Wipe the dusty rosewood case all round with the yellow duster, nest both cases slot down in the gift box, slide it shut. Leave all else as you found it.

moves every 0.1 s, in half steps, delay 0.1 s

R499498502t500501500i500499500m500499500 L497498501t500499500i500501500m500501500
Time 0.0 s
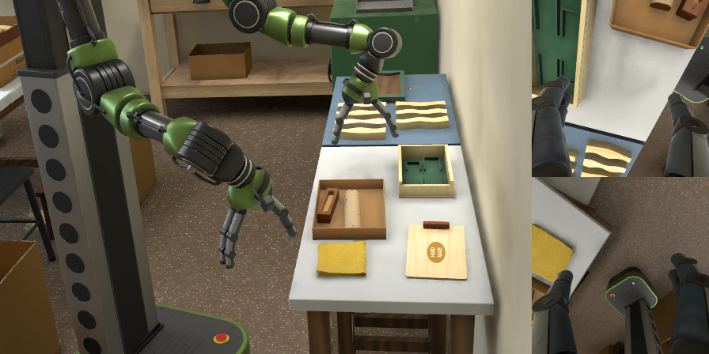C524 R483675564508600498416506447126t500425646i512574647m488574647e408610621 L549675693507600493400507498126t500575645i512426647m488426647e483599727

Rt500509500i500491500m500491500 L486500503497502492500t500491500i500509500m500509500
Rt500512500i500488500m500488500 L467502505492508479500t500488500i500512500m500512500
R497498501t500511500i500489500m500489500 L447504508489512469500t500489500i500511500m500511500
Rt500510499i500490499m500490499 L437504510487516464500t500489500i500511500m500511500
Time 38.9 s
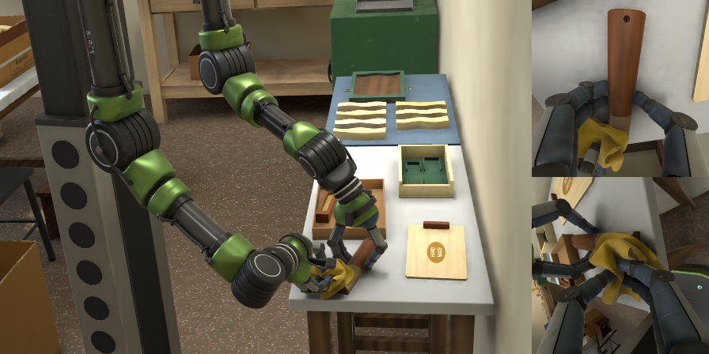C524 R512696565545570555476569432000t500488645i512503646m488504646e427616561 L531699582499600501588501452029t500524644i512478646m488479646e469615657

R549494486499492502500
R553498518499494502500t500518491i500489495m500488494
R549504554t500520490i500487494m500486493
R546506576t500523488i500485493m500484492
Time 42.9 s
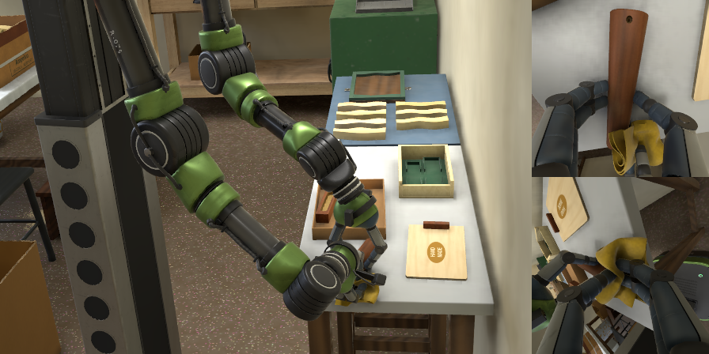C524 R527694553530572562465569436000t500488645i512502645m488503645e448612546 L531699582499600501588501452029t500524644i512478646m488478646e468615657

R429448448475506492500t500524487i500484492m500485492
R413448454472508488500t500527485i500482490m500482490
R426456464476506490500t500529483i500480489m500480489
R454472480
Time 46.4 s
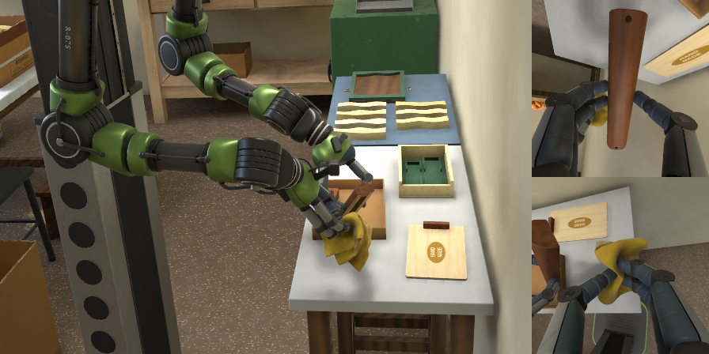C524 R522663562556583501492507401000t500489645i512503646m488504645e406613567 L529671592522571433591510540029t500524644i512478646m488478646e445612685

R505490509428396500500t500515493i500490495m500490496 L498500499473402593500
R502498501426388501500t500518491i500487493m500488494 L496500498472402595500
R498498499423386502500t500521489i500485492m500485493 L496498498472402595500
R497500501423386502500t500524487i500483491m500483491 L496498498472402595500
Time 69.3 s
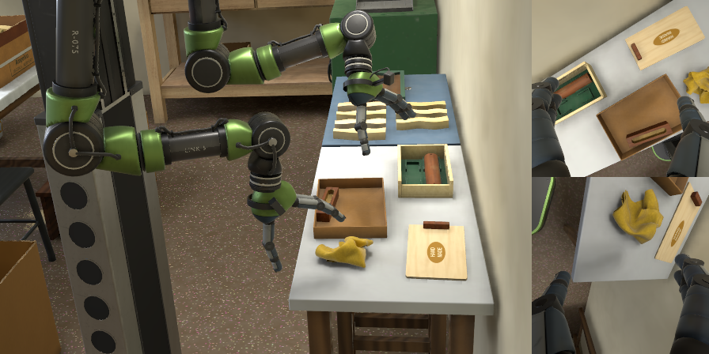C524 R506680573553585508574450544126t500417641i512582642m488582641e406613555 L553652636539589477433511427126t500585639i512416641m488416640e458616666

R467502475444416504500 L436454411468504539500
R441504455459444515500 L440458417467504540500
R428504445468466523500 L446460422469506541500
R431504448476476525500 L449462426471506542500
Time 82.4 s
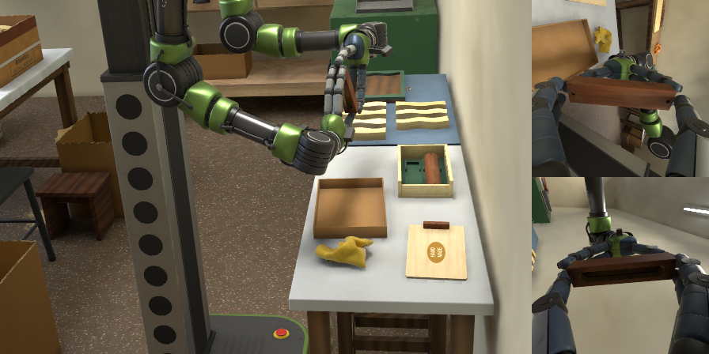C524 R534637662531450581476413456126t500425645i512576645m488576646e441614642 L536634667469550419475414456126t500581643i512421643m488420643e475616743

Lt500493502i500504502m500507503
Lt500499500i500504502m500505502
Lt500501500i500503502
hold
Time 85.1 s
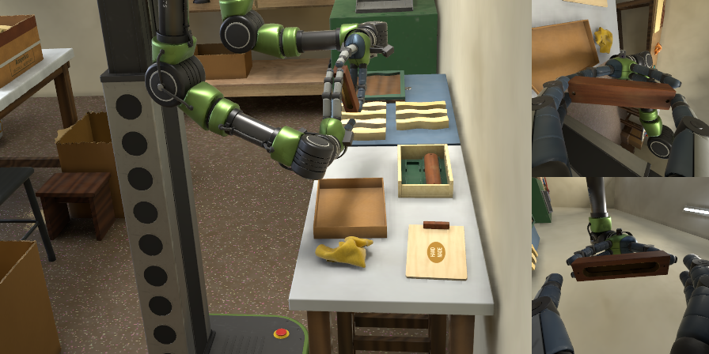C524 R533640657532452582476413458126t500414639i512585640m488585640e443615642 L538634669470552420475415454126t500577644i512427647m488428646e476616743

R514542443464506508500 L545548522534490486500
R526536455457508510500 L549560519538488484500
R531530463452510510500 L551562518540486482500
R534528467451510512500 L551564518540486482500
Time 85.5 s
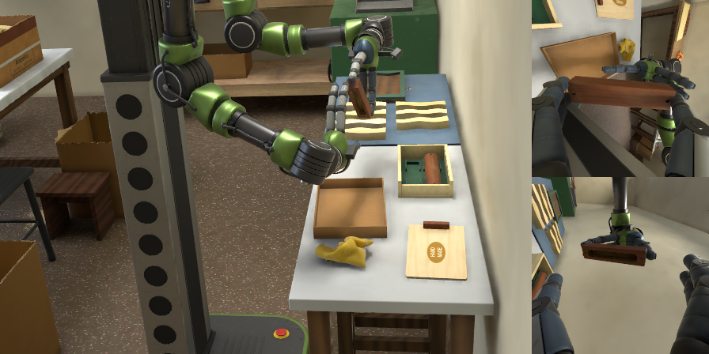C524 R536648648537473589479404480126t500414639i512585640m488585640e446615641 L546644672480570431472429436126t500577644i512427647m488428646e479615743

R534526467451510512500 L551564518539486480500
R533528469452510510500 L551564518539486480500
R535528469452512510500 L549564517539484480500
R535528469452512510500 L549564517537484479500
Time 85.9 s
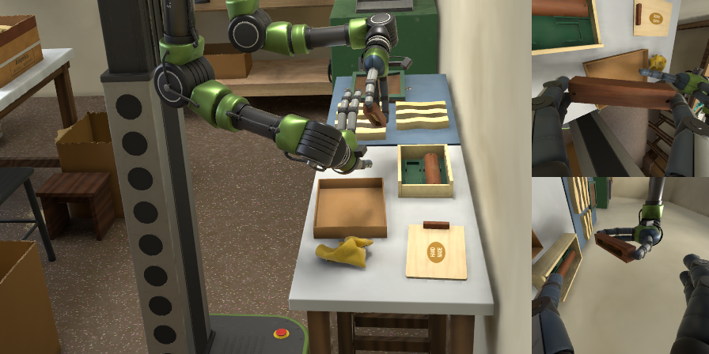C524 R543653643543501590485402508126t500414639i512585640m488585640e446615641 L555655676493585448471448419126t500577644i512427647m488428646e481615742

R535528469452510510500 L549564517537484479500
R535526469450510509500 L551564518536484476500
R535526469450510509500 L549566517536482476500
R534528471451512507500 L549566517536482476500t500489505i500510504m500512504
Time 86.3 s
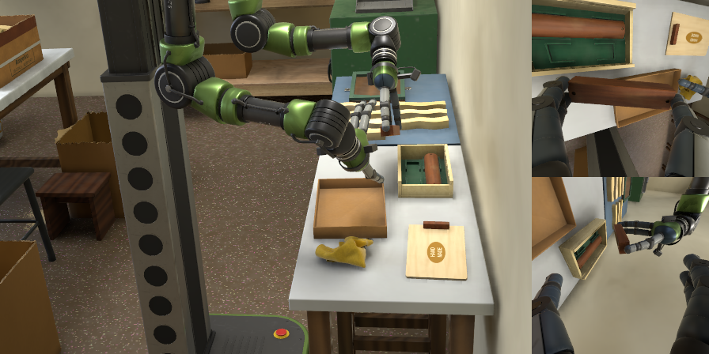C524 R549659637548528583491407536126t500414639i512585640m488585640e447615640 L565667679508594468475470408126t500577644i512427647m488428646e483615741

R534528471453510508500 L549566517534482476500
R533528473453510508500 L549566517534484476500
R534528471452510510500 L542570514529486478500t500487504i500508502m500510502
R533528473450512509500 L532574512522490483500t500493501i500503500m500504500
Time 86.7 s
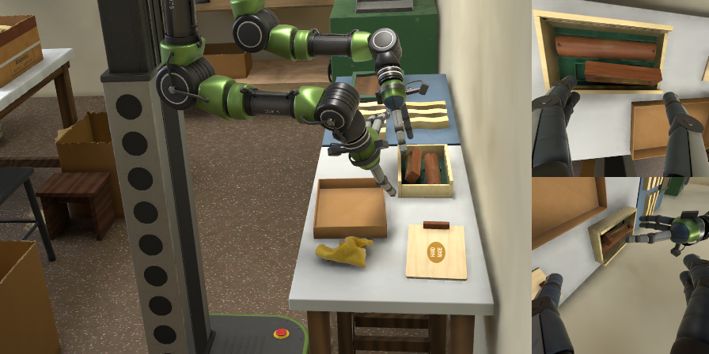C524 R555665632550552569498421561126t500414639i512585640m488585640e448615638 L574679682522597488482493402112t500566649i512436650m488439650e485614739

R536528472451512507500 L517564507514494488500t500505497i500494497m500494497
R536528472451510507500 L507540505t500505496i500496496m500497497
R535530474451510507500 Lt500504497i500497497
R526522481463508506500 Lt500499499i500501499m500502499
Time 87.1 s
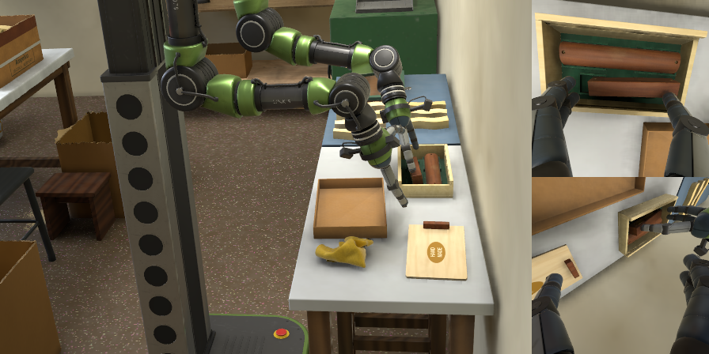C524 R562671626551573546506444582126t500414639i512585640m488585640e451616636 L576687683527596495484499401115t500568646i512434647m488437647e487614738

Lt500496500i500504500m500504500
Li500505500m500505500
Lt500496500m500505500
Lt500497500i500504500m500504500
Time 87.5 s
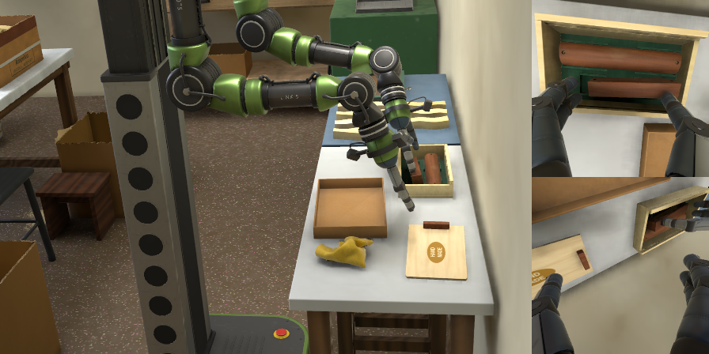C524 R564672625551576541508449585126t500414639i512585640m488585640e452616636 L576687683527596495484499401106t500564646i512439647m488442647e487614738

Lt500497500i500504500m500505500
Lt500497499i500504500m500505500
Lt500497499i500504500m500505500
Lt500497500i500504500m500505500
Lt500495500i500504500m500505500
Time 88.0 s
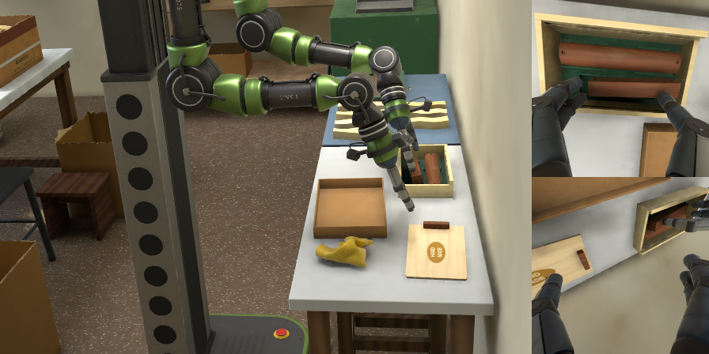C524 R564672625551576541508449585126t500414639i512585640m488585640e452616636 L576687683527596495484499401096t500559645i512444647m488448647e487614738

Lt500495500i500504500m500505500
Li500504500m500505500
Lt500495500i500505500m500505500
Lt500495500i500505500m500505500
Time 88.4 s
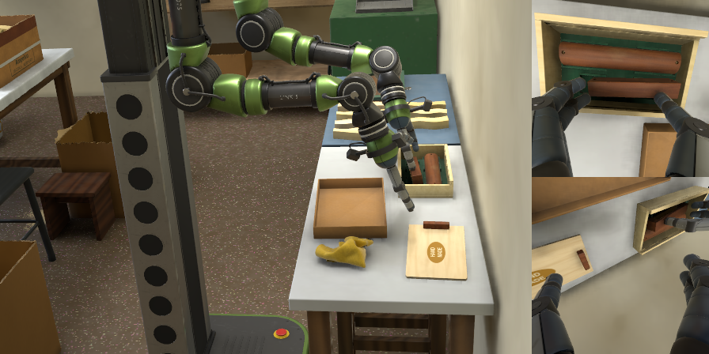C524 R564672625551576541508449585126t500414639i512585640m488585640e452616636 L576687683527596495484499401086t500554645i512448647m488454647e487614738

Lt500495500i500505500m500505500
Lt500495500i500505500m500505500
Lt500495500i500505500m500505500
Lt500495500i500505500m500505500
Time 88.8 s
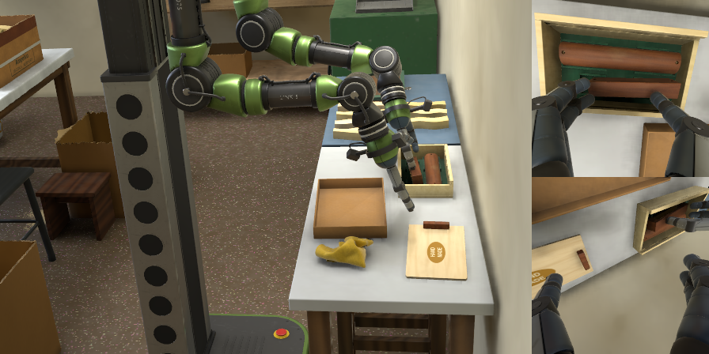C524 R564672625551576541508449585126t500414639i512585640m488585640e452616636 L576687683527596495484499401074t500548645i512454647m488459647e487614738

Lt500495500i500505500m500505500
Lt500495500i500505500m500505500
Lt500495500i500505500m500505500
Lt500495500i500505500m500505500
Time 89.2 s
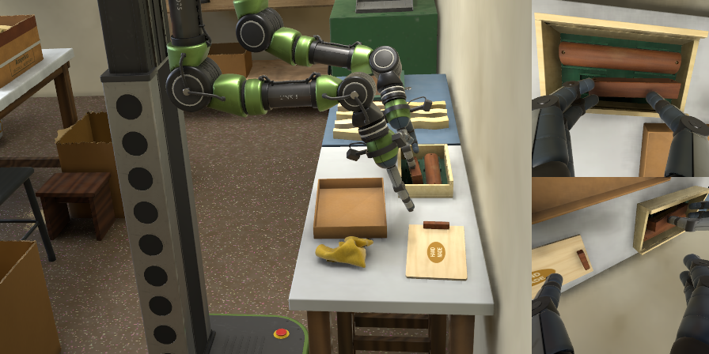C524 R564672625551576541508449585126t500414639i512585640m488585640e452616636 L576687683527596495484499401063t500542645i512459647m488465647e487614738

Lt500495500i500505500m500505500
Lt500495500i500505500m500505500
Lt500495500i500505500m500505500
Lt500495500i500505500m500505500
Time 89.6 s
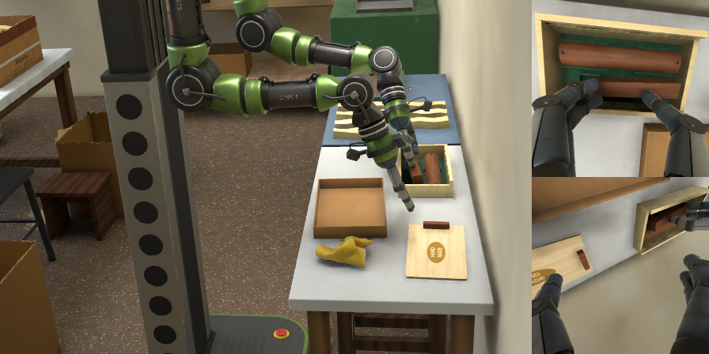C524 R564672625551576541508449585126t500414639i512585640m488585640e452616636 L576687683527596495484499401052t500537646i512465647m488470647e487614738

Lt500495500i500505500m500505500
Lt500495500i500505500m500505500
Lt500495500i500505500m500505500
Lt500495500i500505500m500505500
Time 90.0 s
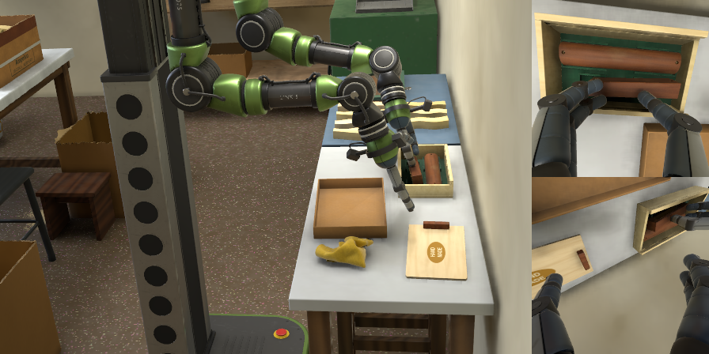C524 R564672625551576541508449585126t500414639i512585640m488585640e452616636 L576687683527596495484499401041t500531646i512470647m488476647e487614738

Lt500495500i500505500m500505500
Lt500495500i500505500m500505500
Lt500495500i500505500m500505500
Lt500495500i500505500m500505500
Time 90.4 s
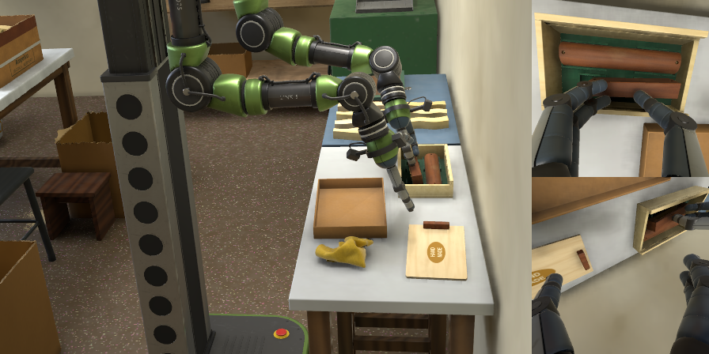C524 R564672625551576541508449585126t500414639i512585640m488585640e452616636 L576687683527596495484499401029t500525646i512476647m488481647e487614738

Lt500495500i500505500m500505500
Lt500495500i500505500m500505500
Lt500503500i500497500m500492500
Lt500508500i500492500m500486500
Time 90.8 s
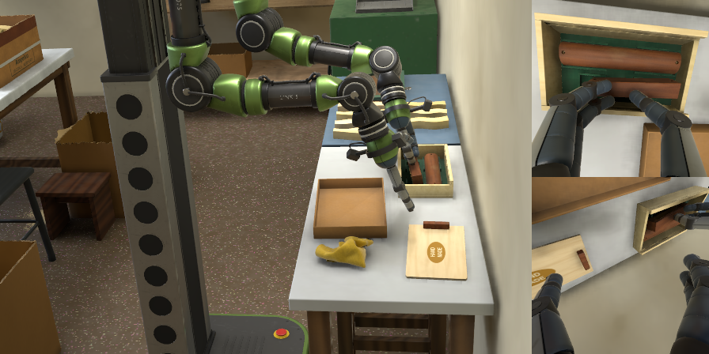C524 R564672625551576541508449585126t500414639i512585640m488585640e452616636 L576687683527596495484499401020t500520646i512481647m488485647e487614738

Lt500509500
Lm500492500
hold
hold
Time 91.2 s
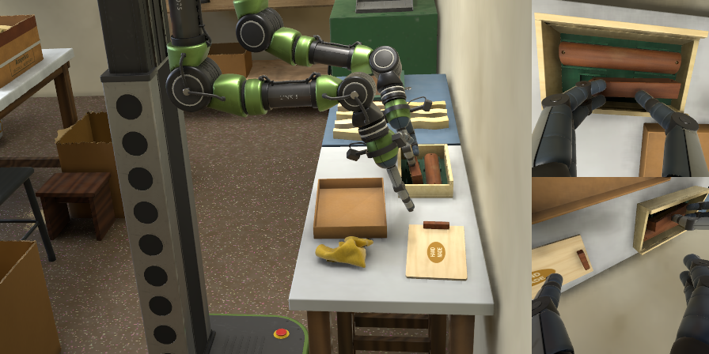C524 R564672625551576541508449585126t500414639i512585640m488585640e452616636 L576687683527596495484499401040t500529646i512472647m488472647e487614738

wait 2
L500498500500500504500t500508500i500492500m500492500
L501498498501498509500t500516500i500483500m500484500
L502498496500498511500t500523500i500476500m500476500
L502500496499498513500t500527500i500473500m500473500
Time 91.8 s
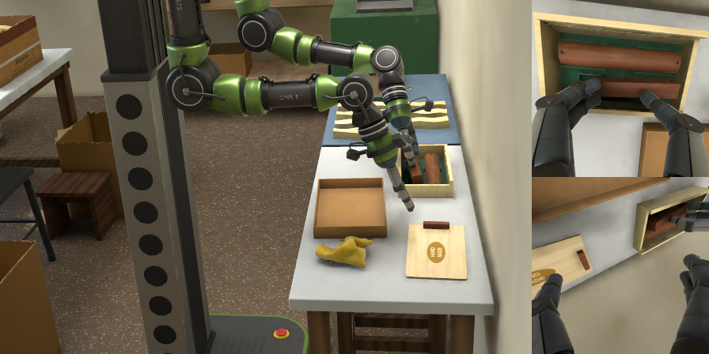C524 R564672625551576541508449585126t500414639i512585640m488585640e452616636 L576687683524597495485499401067t500543646i512459647m488459647e489614737

L502500496499498513500t500527500i500476500m500476500
L502498496499498513500t500525498i500472497m500476498
L502498496502500512500t500523494i500475494m500475494
L502498496502500512500t500516494
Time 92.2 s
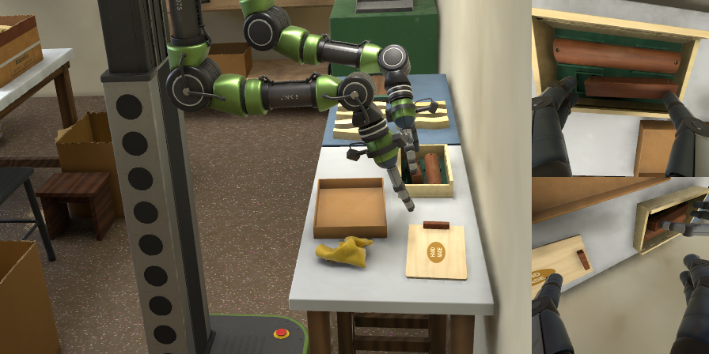C524 R564672625551576541508449585126t500414639i512585640m488585640e452616636 L577687682517598495486497401126t500575644i512426646m488428646e492613735

L502498496501500513500
L502498496499498513500
L502498496499498513500
L502498496499498513500
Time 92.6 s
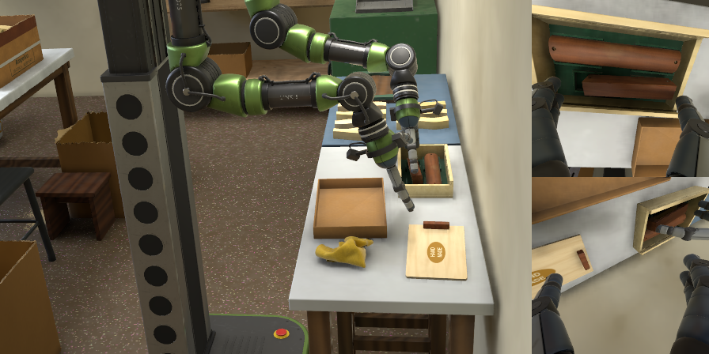C524 R564672625551576541508449585126t500414639i512585640m488585640e452616636 L577687681509599495486496401126t500584640i512418642m488418642e497612734

L502500496499498513500
L502498496499498513500
L502500496501498513500
L502498496501498513500
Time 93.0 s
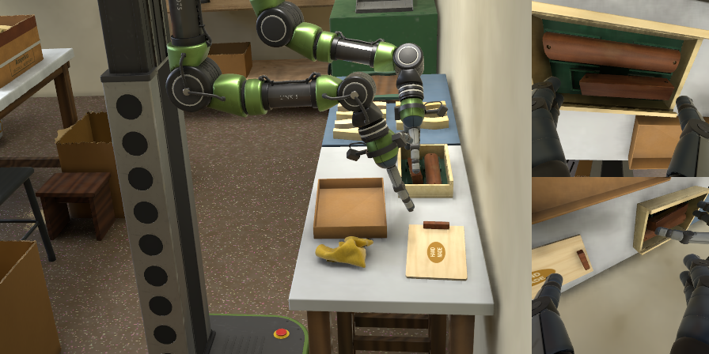C524 R564672625551576541508449585126t500414639i512585640m488585640e452616636 L578687680501600495488495401126t500584640i512418642m488418642e501610732

L502498496502498512500
L502498496499498513500
L502498496499498513500
L502500496499498513500
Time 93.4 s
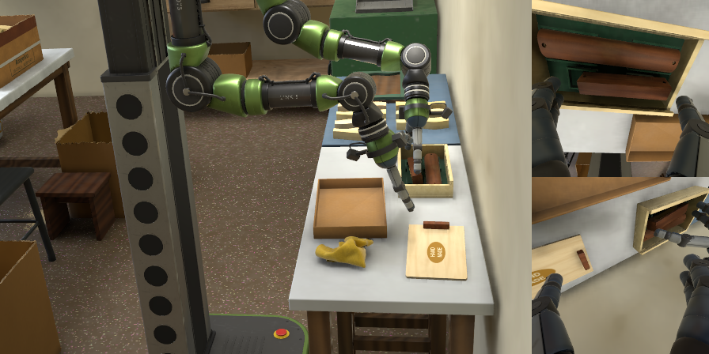C524 R564672625551576541508449585126t500414639i512585640m488585640e452616636 L578687680493600494490494401126t500584640i512418642m488418642e506608731

L502498496500500511500
L502498496500500511500
L502498496499500513500
L502500496501498513500
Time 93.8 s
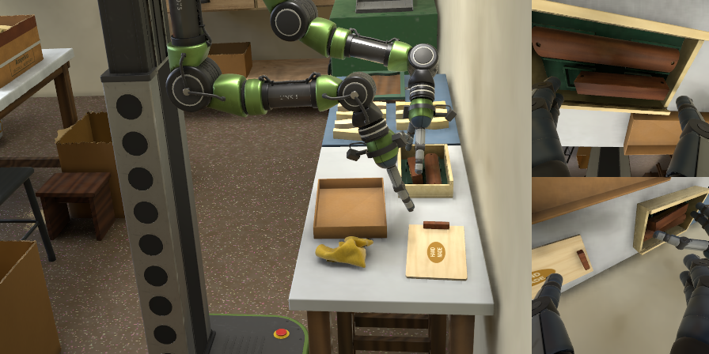C524 R564672625551576541508449585126t500414639i512585640m488585640e452616636 L578688679488599494490493401126t500584640i512418642m488418642e510606729

L499506497
L498512499
L496518500
L496520500
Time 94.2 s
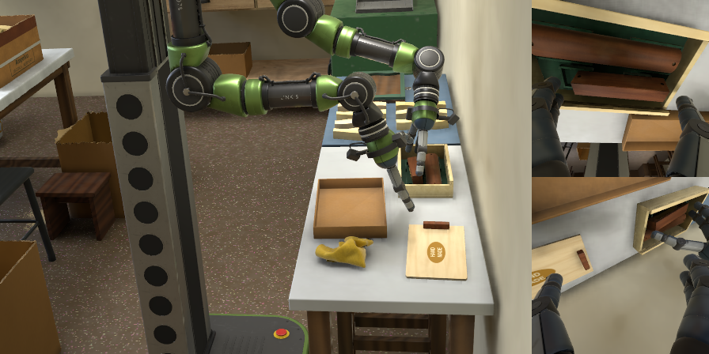C524 R564672625551576541508449585126t500414639i512585640m488585640e452616636 L578689678484598495491493401126t500584640i512418642m488418642e514604728

L494520499
L494518499
L496512500
hold
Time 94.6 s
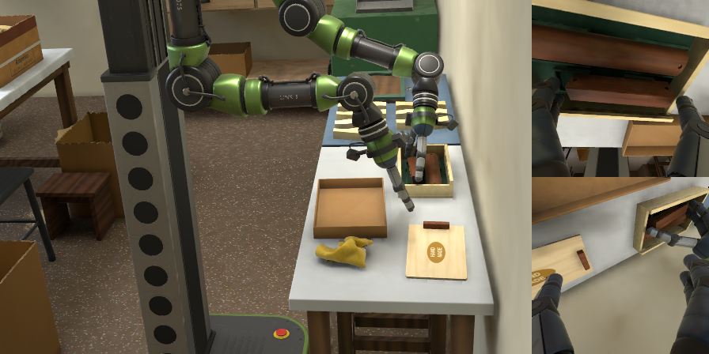C524 R564672625551576541508449585126t500414639i512585640m488585640e452616636 L578693678484598495491493401126t500584640i512418642m488418642e515603727

hold
hold
Lt500497502i500504503m500505503
Lt500496502i500505503
Lt500496502i500506503m500506503
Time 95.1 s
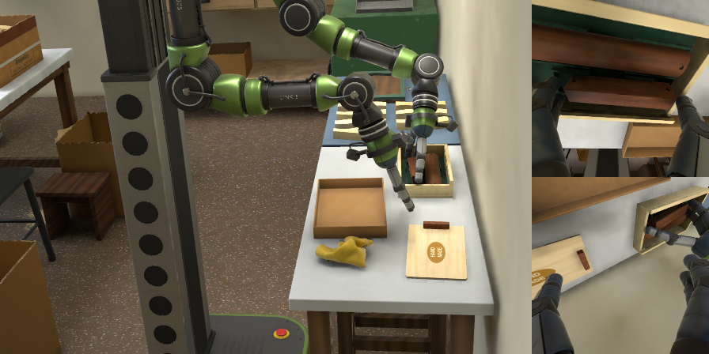C524 R564672625551576541508449585126t500414639i512585640m488585640e452616636 L578693678484599495491493401126t500582641i512420643m488420644e515603727

Lt500496502i500507503m500505503
Lm500505502
Lm500504502
Lt500503499i500498500m500505501
Lt500501500i500501500m500501500
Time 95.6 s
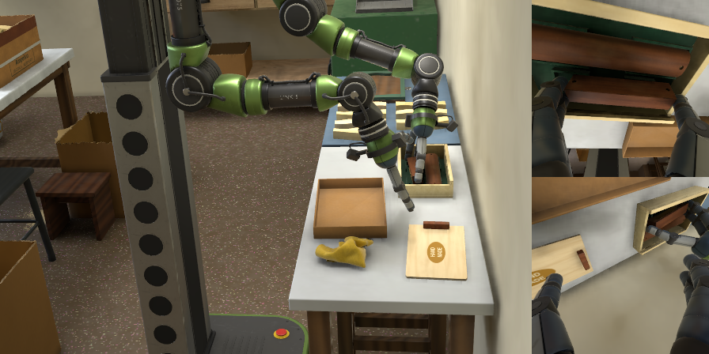C524 R564672625551576541508449585126t500414639i512585640m488585640e452616636 L578693678484599495491493401126t500579643i512425646m488425646e515603727

Lt500495502i500504501m500504501
Lt500489504i500509503m500507503
Lm500508503
Lt500489505i500509504m500511504
L497500501t500486506i500514503m500516503
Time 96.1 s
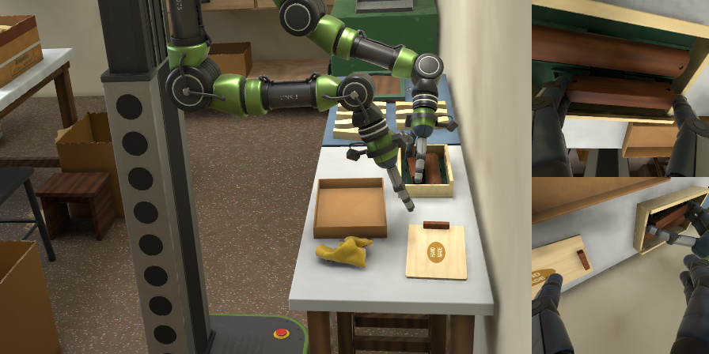C524 R564672625551576541508449585126t500414639i512585640m488585640e452616636 L578693678484599495491493401126t500578643i512427646m488427647e515603727

hold
Li500512503m500514503
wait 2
L497484501
L497468503500500496500
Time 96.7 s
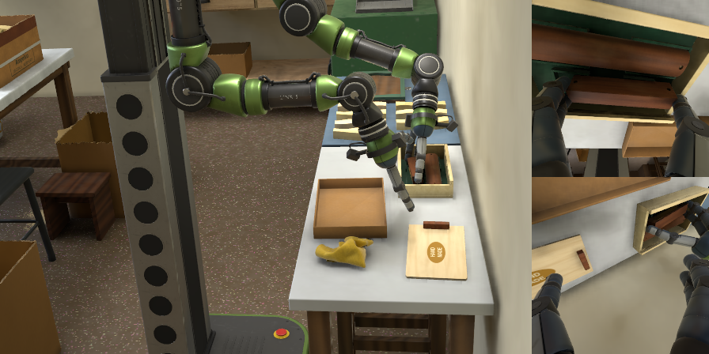C524 R564672625551576541508449585126t500414639i512585640m488585640e452616636 L578693678484598494491493401126t500579643i512428646m488429646e515603728

L493448510498500484500
L487436520497500471500
L477438529498502460500
L466448533497502455500
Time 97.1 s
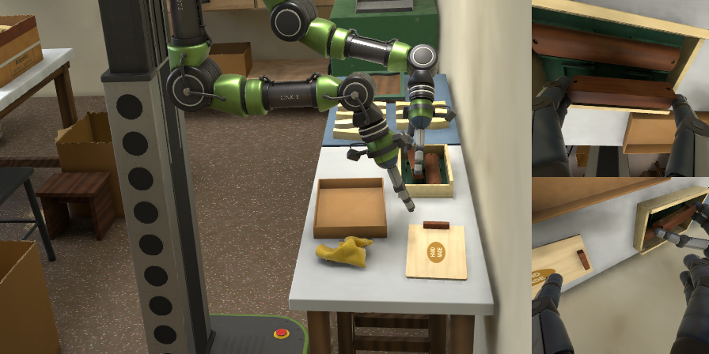C524 R564672625551576541508449585126t500414639i512585640m488585640e452616636 L577685680494600494490493401126t500578644i512428646m488429646e501610733

L454470537497502455500
L445488537497500455500
L439502537497500455500
L434508537496500455500
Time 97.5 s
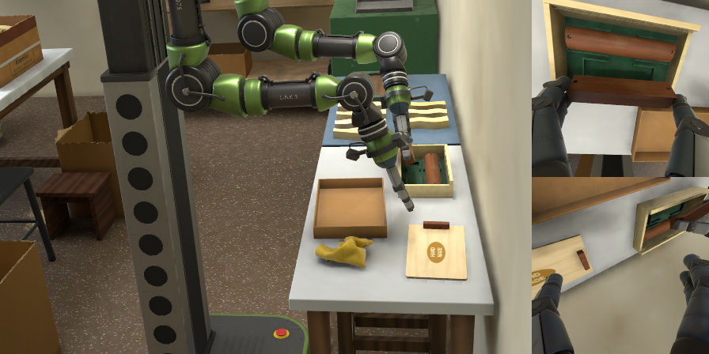C524 R564672625551576541508449585126t500414639i512585640m488585640e452616636 L570680686520598492488495401126t500578644i512428647m488429646e479615741

L434512537496502455500
L438514539496502455500
L449522537498502454500
L459530535496500453500
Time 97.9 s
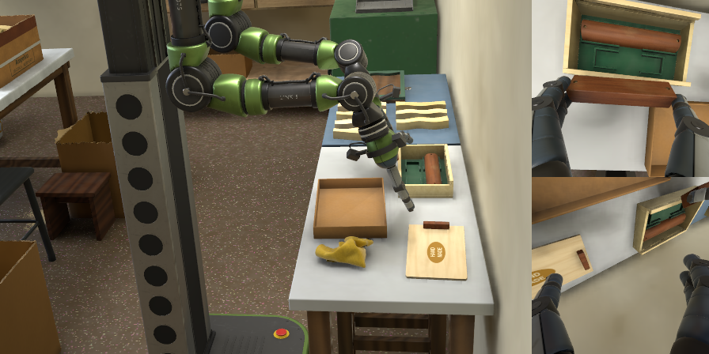C524 R564672625551576541508449585126t500414639i512585640m488585640e452616636 L560682692544589490486496401126t500578644i512428647m488429646e459615750

L471542531496500455500
L481552529496500455500
L488558528497500455500
L492560529498500458500t500487505m500514503
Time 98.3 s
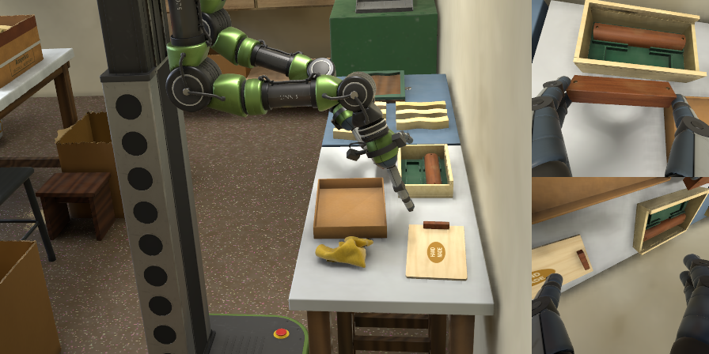C524 R564672625551576541508449585126t500414639i512585640m488585640e452616636 L556689696566574488485498401126t500578644i512428647m488429646e450613754

L494550524500500470500
L496538515
L498520506
hold
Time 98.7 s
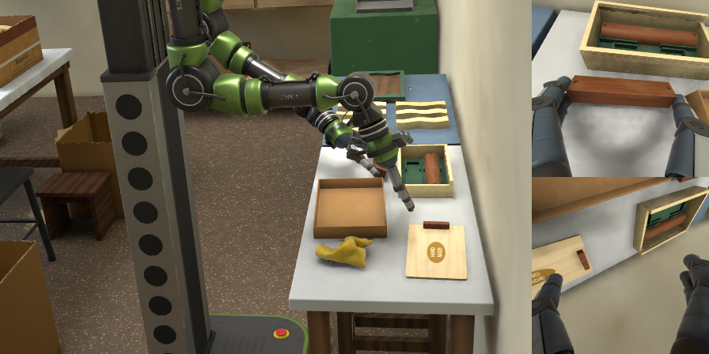C524 R564672625551576541508449585126t500414639i512585640m488585640e452616636 L556697700577563488485500401126t500578644i512429647m488429646e451613754

hold
hold
Lt500490504i500508502m500510503
Lt500497501i500501500m500504501
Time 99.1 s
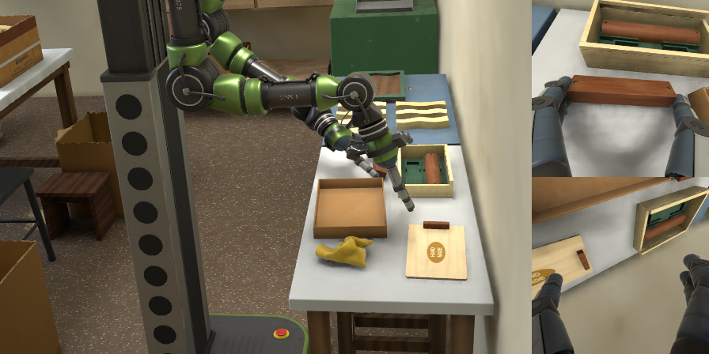C524 R564672625551576541508449585126t500414639i512585640m488585640e452616636 L556697700577562488485500401126t500578644i512430647m488429646e451613754

Lt500501499i500498499m500499500
Lt500502499i500496500m500498500
Lt500503498i500495499m500497500
Lt500504498i500495499m500496500
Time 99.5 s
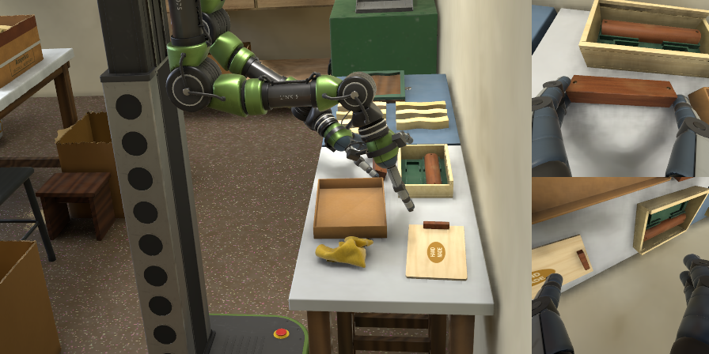C524 R564672625551576541508449585126t500414639i512585640m488585640e452616636 L556698700577562488485500401126t500581642i512427646m488427646e451613754

Lt500507495i500491495m500490495
Lt500504497
Lt500501500
hold
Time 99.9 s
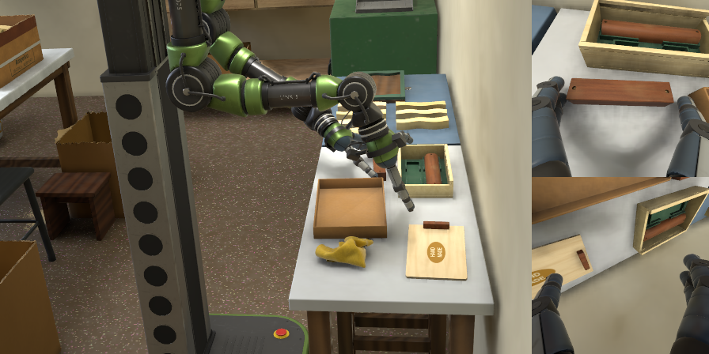C524 R564672625551576541508449585126t500414639i512585640m488585640e452616636 L556698700577562488485500401126t500586639i512418642m488418642e451613754

hold
L501496498501500513500t500499500
L501494498503500528500
L505492498508498538500
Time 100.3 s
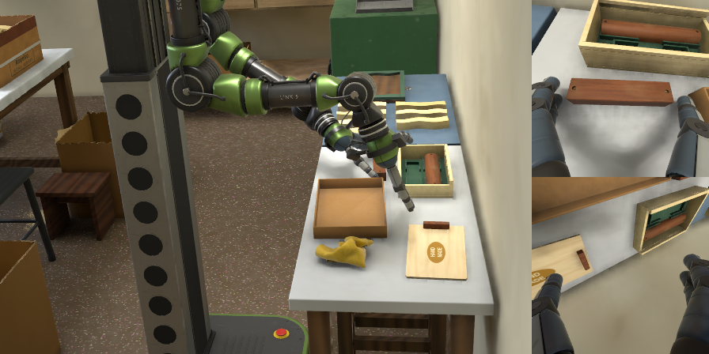C524 R564672625551576541508449585126t500414639i512585640m488585640e452616636 L556697700573567488484500401126t500584640i512417641m488416641e452613753

L504494500508498543500
L504496500510498543500
L504496502509498545500
L504496502509498545500
